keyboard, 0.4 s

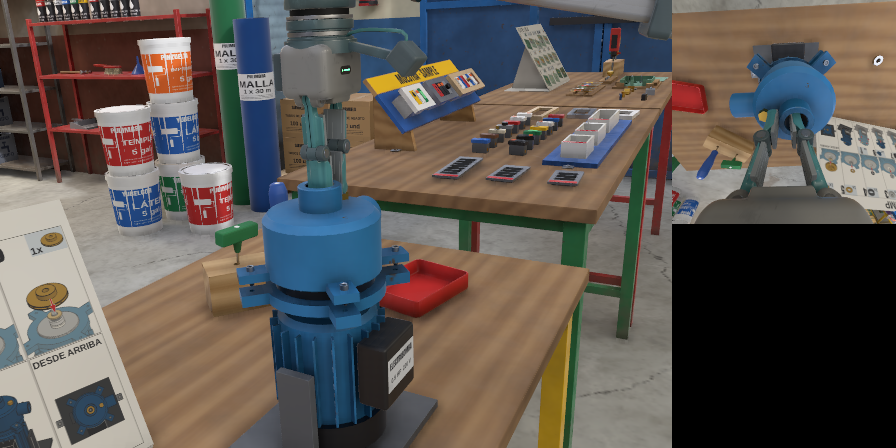R -17 159 622, -1 100 -2, -51 -2 -86, 14. Base. Camera 451, -2 31 95, 100 5 0

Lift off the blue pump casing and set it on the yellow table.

> r1 x14
